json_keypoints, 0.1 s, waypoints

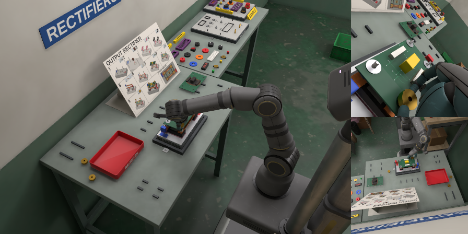R 472 3 101, 0 1 -100, 11 -99 -1, 11, tips 15 23 90, 15 55 92, 5 38 53. Base. Camera 65 777 1032, 35 -62 -71, -87 -49 0
{"arm": {"points": [472.0, 1.8, 220.9, 470.3, 18.6, 101.1, 473.8, -12.3, 100.8], "thumb": [14.5, 22.7, 90.3], "index": [14.7, 55.4, 91.6], "middle": [5.1, 37.6, 53.0]}, "base": [0.0, 0.0, 0.000]}

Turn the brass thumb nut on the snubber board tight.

{"arm": {"points": [469.2, 1.7, 220.4, 480.9, 10.6, 100.9, 464.5, -0.8, 100.1], "thumb": [14.8, 30.3, 87.0], "index": [16.4, 45.3, 86.8], "middle": [5.2, 37.6, 53.0]}, "base": [-0.1, 0.0, 0.000]}
